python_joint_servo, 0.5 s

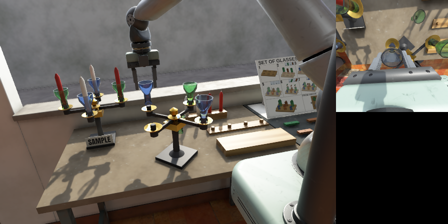R joints -30 33 15 83 -9 66 47, 480 372 272, 0 0 -100, 0 -100 0, 55. Torso joints 470. Base. Camera -282 416 488, 91 -14 -40, -18 -98 -7
arm.servo_j([-0.526, 0.573, 0.262, 1.443, -0.157, 1.149, 0.812])
arm.gripper.move(0.055)
torso.move(0.470)
base.move(0.000, 0.000, 0.000)

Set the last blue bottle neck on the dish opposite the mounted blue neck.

arm.servo_j([-0.527, 0.593, 0.259, 1.446, -0.158, 1.134, 0.812])
arm.gripper.move(0.051)
